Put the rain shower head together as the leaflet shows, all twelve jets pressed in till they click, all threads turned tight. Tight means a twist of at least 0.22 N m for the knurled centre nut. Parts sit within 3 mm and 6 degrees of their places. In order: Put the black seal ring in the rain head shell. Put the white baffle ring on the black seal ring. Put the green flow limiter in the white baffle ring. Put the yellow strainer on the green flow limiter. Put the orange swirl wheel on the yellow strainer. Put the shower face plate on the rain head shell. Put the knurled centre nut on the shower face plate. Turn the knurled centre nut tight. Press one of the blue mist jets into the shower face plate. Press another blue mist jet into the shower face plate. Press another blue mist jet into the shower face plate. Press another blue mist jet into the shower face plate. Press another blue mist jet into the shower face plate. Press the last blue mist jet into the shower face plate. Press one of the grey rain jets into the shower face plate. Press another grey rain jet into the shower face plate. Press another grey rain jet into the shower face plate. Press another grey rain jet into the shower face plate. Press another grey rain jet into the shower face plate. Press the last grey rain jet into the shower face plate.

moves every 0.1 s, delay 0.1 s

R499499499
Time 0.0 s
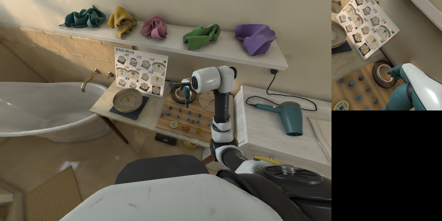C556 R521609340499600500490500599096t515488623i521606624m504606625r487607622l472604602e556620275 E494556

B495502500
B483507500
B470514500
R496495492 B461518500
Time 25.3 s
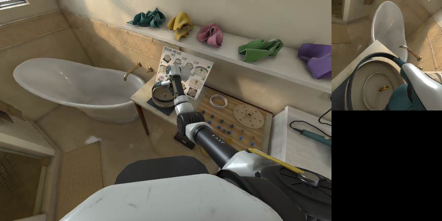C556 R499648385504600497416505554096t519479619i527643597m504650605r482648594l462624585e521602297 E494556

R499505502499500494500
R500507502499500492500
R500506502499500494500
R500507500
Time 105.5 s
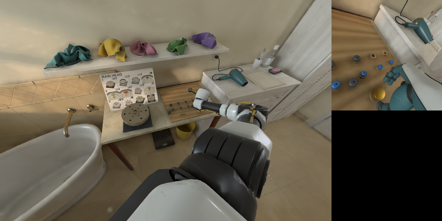C548 R570664402500600500568500574046t515516624i523577626m506577625r490540566l479539560e578587310 E453548

R498516498i500495500m500495500
R498512498t500504500i500495500m500495500
R499506499i500495500m500495500
Rt500503500i500494500m500495500
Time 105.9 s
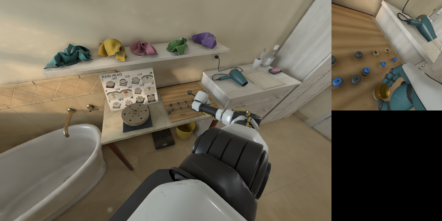C548 R569670401500600500568500574033t515522624i523570626m506570625r490540566l479539560e574596308 E453548

Rt500504500i500499500m500495500
Rt500499500i500499500m499500500
Rt500507499i500495499m500497499r500500499l500500499
Rt501515496i499491497m500494497r500500497l500500497
Ri499492498l501500497
Rt501515497i499491498m500493498r500500497
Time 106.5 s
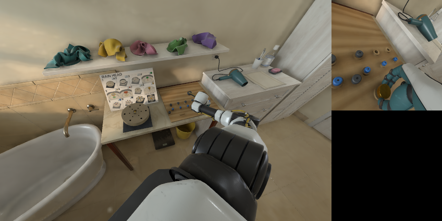C548 R569671402500600500568500574027t515525624i524567625m506566625r490540564l479539558e574596308 E453548

Rr500500497l501501497
R499498499
Rr500500497l500500498
R499495499r500501497l500500498
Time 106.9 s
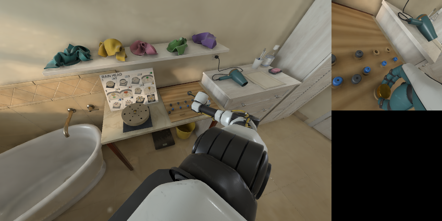C548 R569671402500600500568500574027t515525624i524567626m507566625r490540560l479540555e574596308 E453548

R499489499
R495484499500499500500
R488482497500496500500t502516496r500501498l500501498
R476483495500493500500
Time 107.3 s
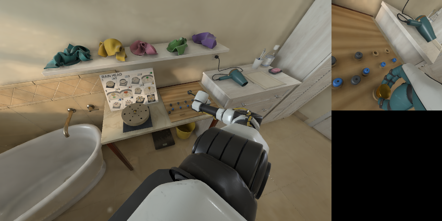C548 R568667401500600500567500574027t515525624i524567626m507566625r490541558l479540553e577590309 E453548

R464486493500489500500t502518495i498490497m499492497
R454488492500486500500t502520494i498489497m499491497r499501499l500501499
R448488491500483500500t502521494i498488497
R445488491500483500500r499502499
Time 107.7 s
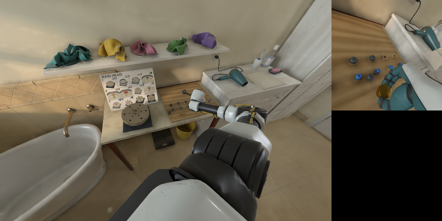C548 R553662399500600500554500584026t515525624i524567626m506566625r490542556l478541551e578589309 E453548

R443488491500482500500r500501500
R442489491499482500500
R443488491500482500500
R443488491500482500500
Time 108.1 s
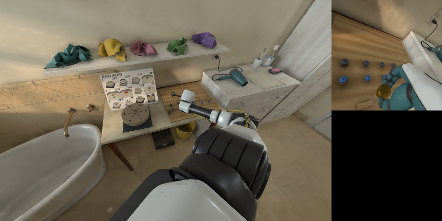C548 R530658396500600500531500595026t515525624i524567626m506566625r490543556l478542551e570601307 E453548

R444488491500483500500
R444489491500483501500
R443489491500482501500
R444489491500482500500
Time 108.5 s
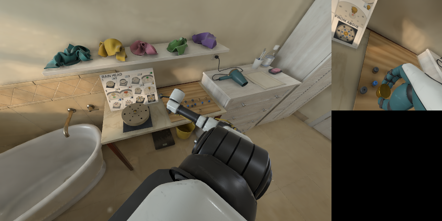C548 R507654392500600500506500600026t515525624i524567626m506566625r490543556l478542551e555614305 E453548

R444488491500482500500
R444488491500482500500
R444488491500482501500
R444489490500482501500
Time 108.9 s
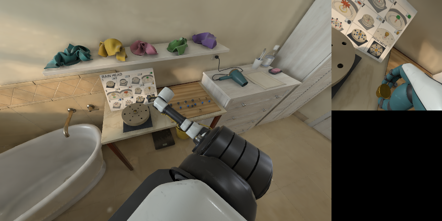C548 R485650389500600500481500598026t515525624i524567626m506566625r490543556l478542551e535622304 E453548

R444490490500482500500
R443491490501482500500
R444493490500483500500
R448495491500484500500
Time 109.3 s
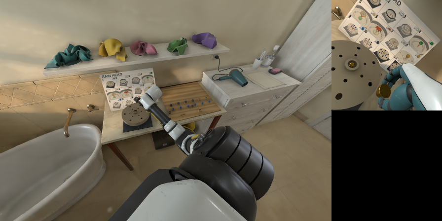C548 R461647386500600500456500590026t515525624i524567626m506566625r490543556l478542551e514624302 E453548

R454496492500485501500
R461498493501487501500
R469498494501490501500
R479499495500493500500
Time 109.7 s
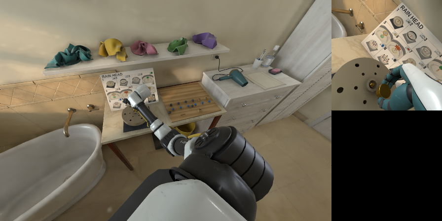C548 R444646383500600500439500579026t515525624i524567626m506566625r490543556l478542551e501621302 E453548

R490498496
hold
hold
hold
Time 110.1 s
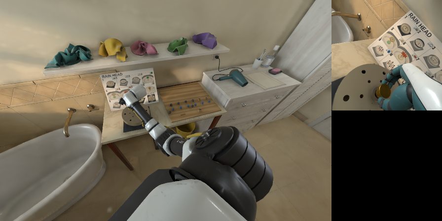C548 R440647382500600500436500577026t515525624i524567626m506566625r490543556l478542551e499620302 E453548

hold
R500498499
R499500501498500499500
R497502505493500496500
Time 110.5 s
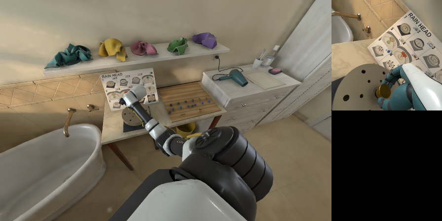C548 R439647383500600499436501577026t515525624i524567626m506566625r490543556l478542551e499620302 E453548

R497504506492500495500
R499504503
R501503499
R502500496
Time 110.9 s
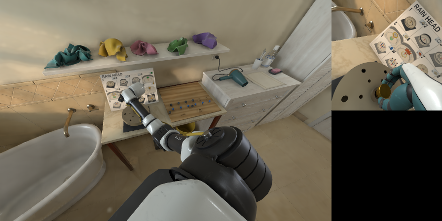C548 R439649384505600491436510576026t515525624i524567626m506566625r490543556l478542551e496616305 E453548

R503501495502500501500
R503502495505500504500
R502501497505500504500
R501500498503500503500
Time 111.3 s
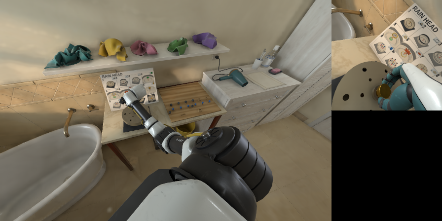C548 R440651383501600496436504576026t515525624i524567626m506566625r490543556l478542551e499619303 E453548

hold
hold
hold
hold
hold
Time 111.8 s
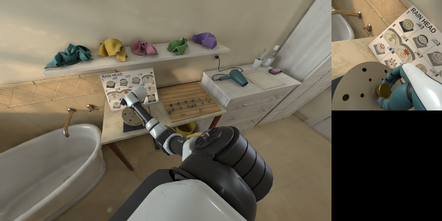C548 R440651384500600497436502577026t515525624i524567626m506566625r490543556l478542551e499620303 E453548

R501498499
hold
Rt501521494i498487496
hold
hold
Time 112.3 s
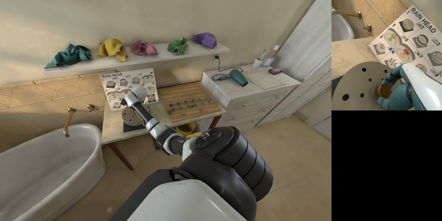C548 R440651384500600497436502576026t516525624i523567626m506566625r490543556l478542551e500620303 E453548

R500500497502500500500
R500501496503503500500
R500501496502519499500
R501500498501536499500
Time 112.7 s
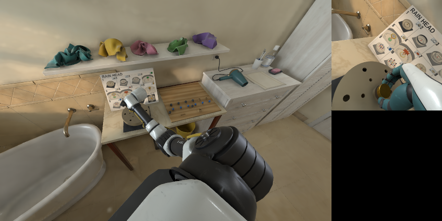C548 R440652383500600499444500583026t515526624i523567626m506566625r490543556l478542551e498621300 E453548

R501499498500545500500
R501499498500548500500
R500499498500548499500
R500499498500548499500
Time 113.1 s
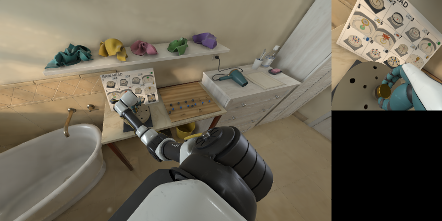C548 R440652383499600500506501600026t515525624i523567626m506566625r490543556l478542551e487618296 E453548

R500499499500547499500
R501499499500547499500
R501499499500541499500
R500499499500535500500
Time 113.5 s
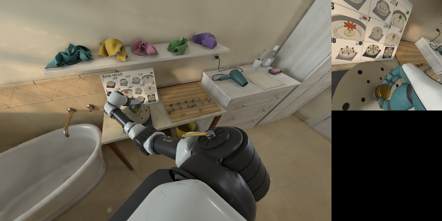C548 R440652383500600500564500577026t514525624i523566625m506566625r490543556l478542551e475606301 E453548

R501499499500530500500
R501499499500519500500
R501499499500508500500
hold
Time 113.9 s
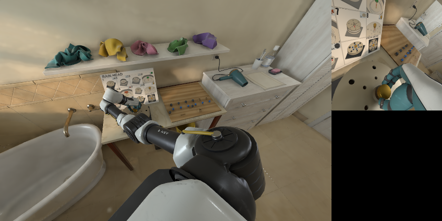C548 R440652383500600500584500555026t514525624i523566625m506566625r490543556l478542551e469595306 E453548

hold
R504500501t502516496i499492498m500493498
R506501502t501506499i500497499m500498499
R508502504t500499500i500502500m500502500
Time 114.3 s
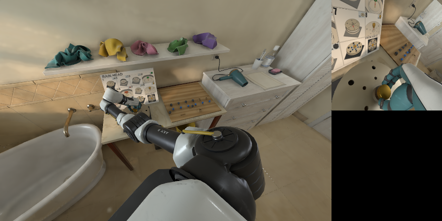C548 R441652384500600500584500555027t514522625i523565625m506564625r490543556l478542551e470595307 E453548

R509502505500499500500t500499499i500505500m500505500
R505502511500494500500t500499500i500507501m500507501
R501501517500489500500t502499499i500510500m500510500r500498504l500499504
R502500520501487500500t504502500m500508500r500499504l500499503
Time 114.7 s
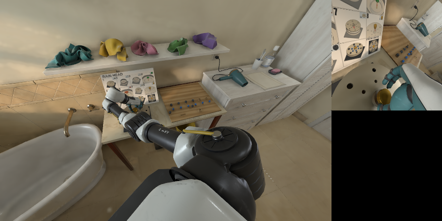C548 R442652388500600499579500561048t511510624i523572626m506572625r490542557l478541551e470594309 E453548

R507500518501486500500t505506500r500498507l501498505
R512500513500486500500t503511500l500500503
R516499507500485500500t500513499r500499505l500501503
R517499499501485500500t496513499r500500502l500500502
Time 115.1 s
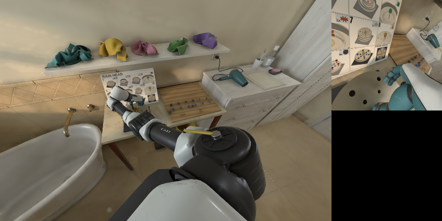C548 R445653393500600500567500574049t524513624i523577625m506577625r490540564l478540556e476600308 E453548

R515499491500485500500t493509499r500500502
R508500484500485500500t491502500
R501500482500484500500t490496501l501500501
R492501482500484500500t492493501
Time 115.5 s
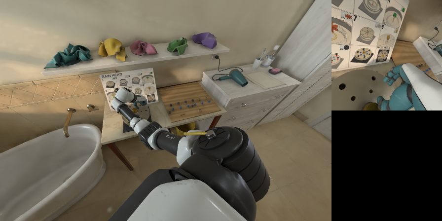C548 R448652390500600500552500586037t515525623i523577625m506577625r490540566l478540558e482611302 E453548

R485500485500485500500t495491501l500500501
R481499491500486500500t500493500l500499501
R480498497500486500500t503495501
R481498504501486501500t506496501
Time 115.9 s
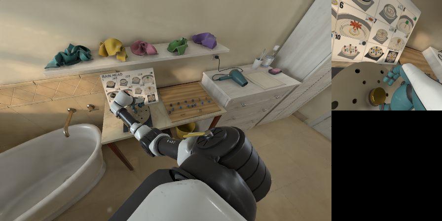C548 R442653386501600499533500594047t508515624i523577625m506577625r490540566l478539559e482614299 E453548

R482498509501486501500t508499501
R487498514500486501500t509503500
R492497517500486501500t508507500
R500497518501486500500t505509500
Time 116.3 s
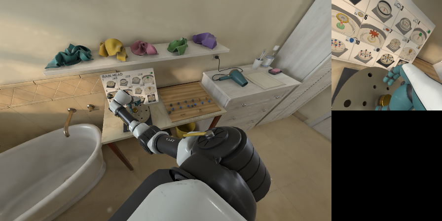C548 R436653391500600499514501599054t518508624i523577625m506577625r490540566l478539559e481611302 E453548

R507497515501487500500t501511500
R513497509501486500500t497511500
R517497503501486500500
R518499494500486500500t489503500
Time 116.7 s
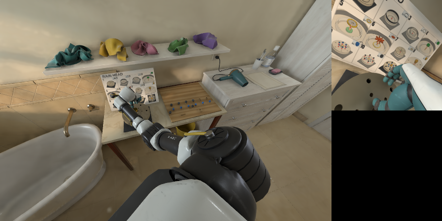C548 R439652395500600500495500600038t526524624i523577625m506577625r490540566l478539559e487612304 E453548

R515500487500486500500t487496500
R507501481500485500500t488490500
R499501479500485500500t493486501
R491499480500486500500t497488500
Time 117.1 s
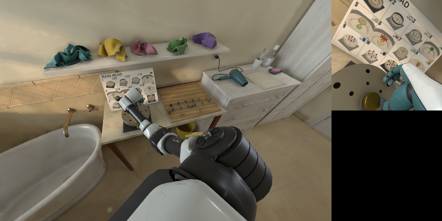C548 R442653389500600500475500597043t511519624i523577625m506577625r490540566l478539559e493618300 E453548

R486498485500486500500t501493500
R482498491500486500500t503498500
R481499496500487500500t505501501
R481498503500487501500t505503501
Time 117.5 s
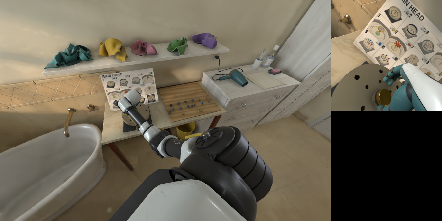C548 R435653386500600500457500590052t512510624i523577625m506577625r490540566l478539559e491618300 E453548

R484497508500486501500t505506501
R490497513501486500500t504509500
R496498515501487500500t500512500
R504498515501487500500t496512499
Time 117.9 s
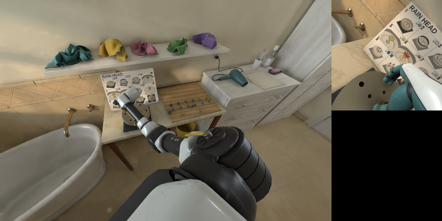C548 R430653390500600500440500580050t523512625i523577625m506577625r490540566l478539559e489614305 E453548

R512498512500486500500t493510499
R518499505500486500500
R520500498500486500500t489497500
R518501489500486500500t490491501
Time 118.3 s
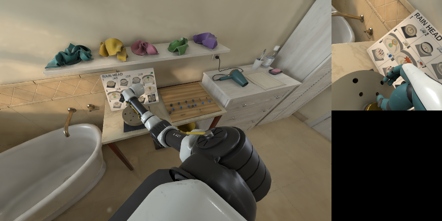C548 R435652392500600500426500568033t516529622i523577625m506577625r490540566l478539559e495613309 E453548

R513501482500486500500t493487502
R505500478500486500500t498487501
R497498478500486500500t502492501
R491498481500486500500t504496500
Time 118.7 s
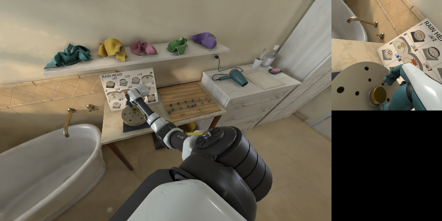C548 R437653386500600500414500552048t509514624i523577625m506577625r490540566l478539559e500616308 E453548

R487499484500486500500t505499500
R483498491500487500500t505502500
R482498496500487500500t504504500
R483497502500486500500t502507500
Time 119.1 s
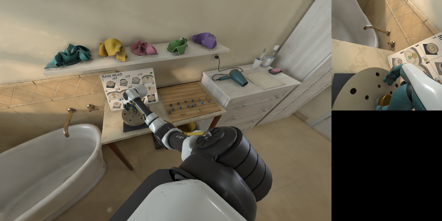C548 R431653381500600500406500534054t517508624i523577625m506577625r490540566l478539559e496614309 E453548

R487497508500486500500t500509500
R493497513500486500500t497511500
R501497516501487500500t493510500
R510498515501486500500t491505500
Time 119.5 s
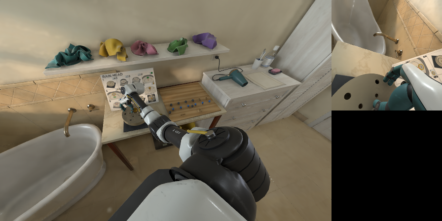C548 R427653385500600500401500516040t523522624i523577625m506577625r490540566l478539559e491606316 E453548

R517499510500486500500t489498500
R522500502500486500500t490493500
R522500494500486500500t494488501
R519500486500486500500t498487501
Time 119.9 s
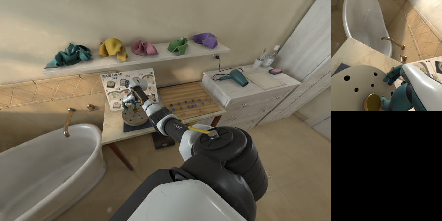C548 R433653386500600500400500496039t509523623i523577625m506577625r490540566l478539559e494602319 E453548

R513498482500487500500t502489501
R506498486t504494500
Rt505497500
Rt504502500
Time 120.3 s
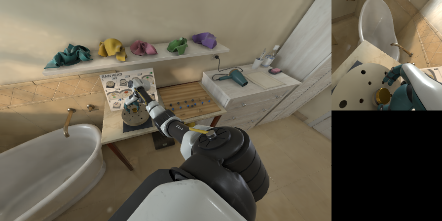C548 R436653382500600500401500484050t512512624i523577625m506577625r490540566l479539559e496605319 E453548

Rt503504500
R501498499500499500500t502505500
Rt502505500
R500498498500500500500t502505500
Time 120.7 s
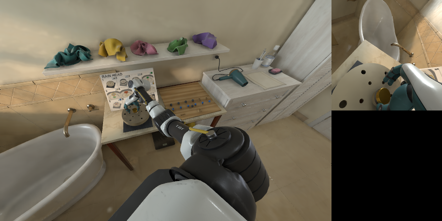C548 R436653382500600500401500483049t514514624i523577625m506577625r490540566l478539559e496604319 E453548

R499498494t502505500
R497498487t502505500
R492498484t502506500
R486498486
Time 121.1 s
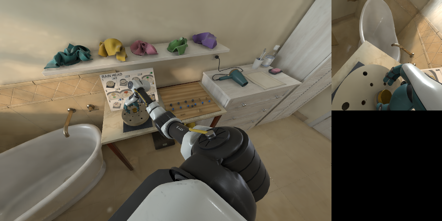C548 R435653379500600500401500484049t515513625i523577625m506577625r490540566l478539559e497607316 E453548

R481498492t502508500
R479498500t500510500
R483498510t497510499
R489498517t493508499
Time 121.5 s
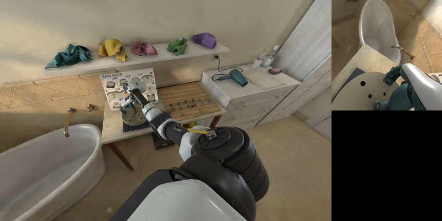C548 R428653379500600499401500484042t523521625i523577625m506577625r490540566l479539559e490603318 E453548

R499498520t491502499
R509498519t490497500
R517499513t492493500
R521499505t495490501
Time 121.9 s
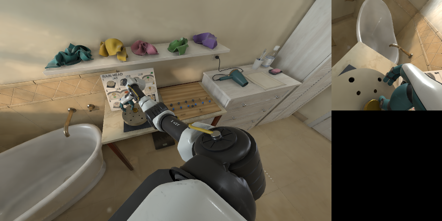C548 R430653386500600499401500484036t512526623i523577625m506577625r490540566l478539559e489595322 E453548

R520499495t499489501
R516498488t502491501
R509498482t503494501
R501498480t505497501
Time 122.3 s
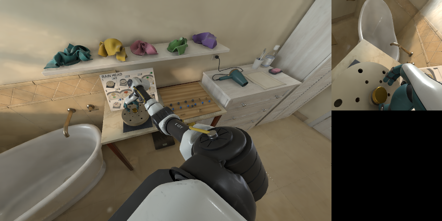C548 R436653382500600500401500484049t511513624i523577625m506577625r490540566l478539559e496604319 E453548

R493498482t504500500
R486498487t504502500
R482498494t503505500
R481498501t501508500
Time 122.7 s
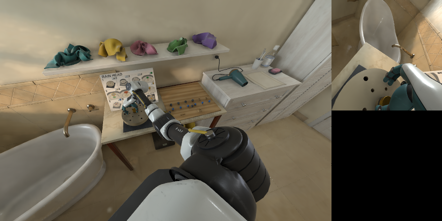C548 R432653378500600500401500484055t518507625i523577625m506577625r490540566l479539559e494607316 E453548

R483498509t498511500
R489498516t494513499
R497498521t492511499
R508499522t489503500
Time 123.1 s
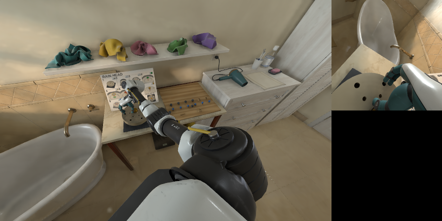C548 R427653383500600499401500484038t524525623i523577625m506577625r490540566l479539559e488598321 E453548

R517499516t487496500
R523500507t487491501
R523500496t492487501
R518499487t497488501
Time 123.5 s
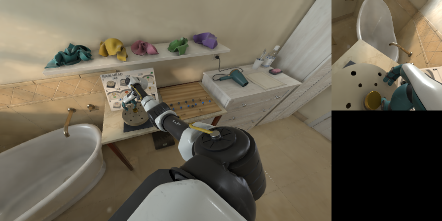C548 R434653385500600500401500484041t509521623i523577625m506577625r490540566l478539559e493599321 E453548

R509497482t502493501
R501498480t504496501
R492498483t506500500
R485498487t506503500
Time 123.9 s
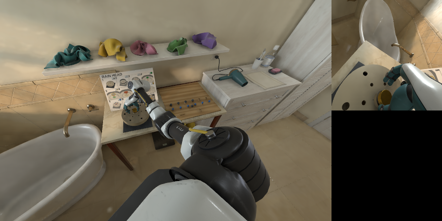C548 R435653379500600500401500484052t511510624i523577625m506577625r490540566l479539559e497607317 E453548

R482498494t505507500
R480498501t503510500
R483498509t499513500
R488497516t494514499
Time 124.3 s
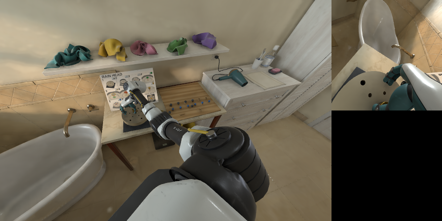C548 R429653379500600499401500484053t525510624i523577625m506577625r490540566l478539559e490604318 E453548

R495497522t490513499
R503497527t485511499
R511497526t477511500
R520497520t469509501
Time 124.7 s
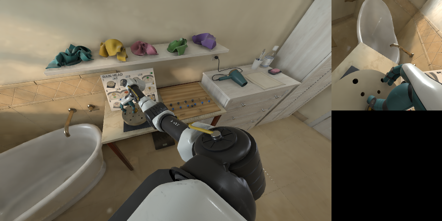C548 R429653386500600498401500485041t542521622i523577625m506577625r490540566l479539559e487594325 E453548

R524497510t464504501
R525497500t462497501
R521498497t463489501
Rt467482500
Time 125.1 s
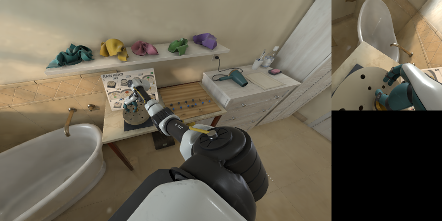C548 R436653382499600499401499485024t524539620i523577625m506577625r490540566l478539559e498605320 E453548

R511499508t470475500
Rt471469500
Rt470465500
Rt470461499
